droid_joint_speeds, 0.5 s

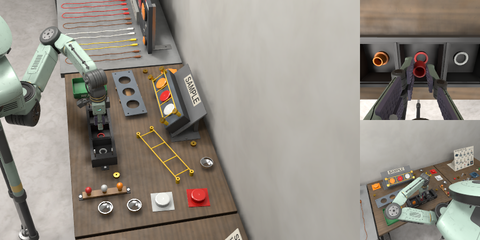R joints -50 107 68 136 -118 -92 -69, 500 -120 85, 0 0 -100, -35 -94 0, 20. Torso joints 616. Base. Camera -13 -1382 1423, 43 58 -70, 83 -55 6

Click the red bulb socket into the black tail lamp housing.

[0.01, -0.03, 0.07, 0.05, 0.07, 0.04, -0.03, 0.90, -0.001, 0.000, 0.000, 0.000]
